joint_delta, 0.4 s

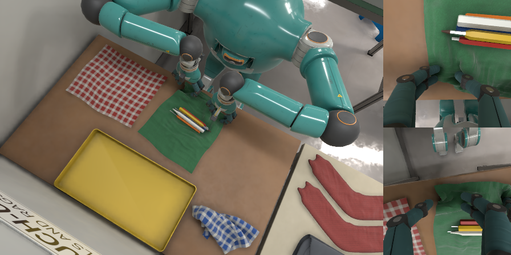R joints 126 64 -75 137 104 -85 17, 342 -94 839, 0 1 -100, 10 99 1, 53, tips 0 -36 145, 12 34 146, -12 34 146. L joints 136 57 -90 129 -78 78 3, 375 65 818, 2 3 -100, -10 -99 -3, 30, tips 0 24 146, 12 -22 147, -12 -26 147. Torso joints 311. Base. Camera 749 87 1669, -31 -10 -95, -48 87 7

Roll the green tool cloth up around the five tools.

R500500500500500500500501t500500500i500500500m500500500 L497509499505498501496520t500512500i500493500m500490500
